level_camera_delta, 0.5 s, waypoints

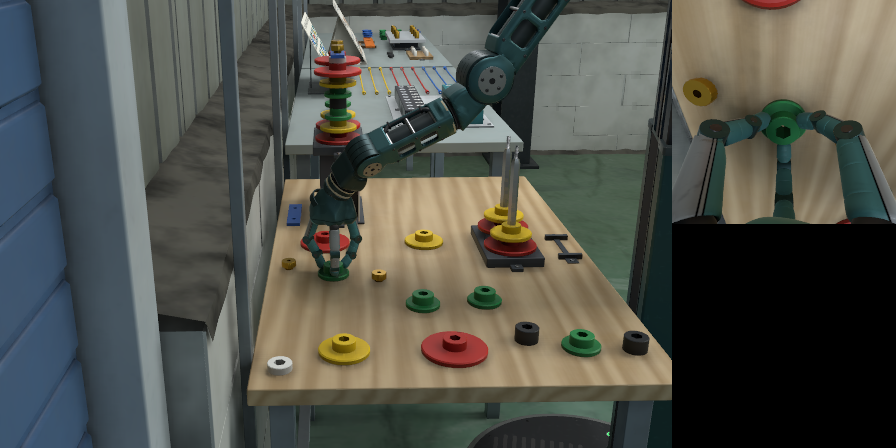R -12 623 1463, 0 100 -1, 89 -1 -45, 35, tips 0 -27 152, 22 12 152, -22 13 152. Base. Camera 650, 0 35 94, 100 1 0

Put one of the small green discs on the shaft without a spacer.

R521432512500505500485t500510496i487493494m512493495 B500500500
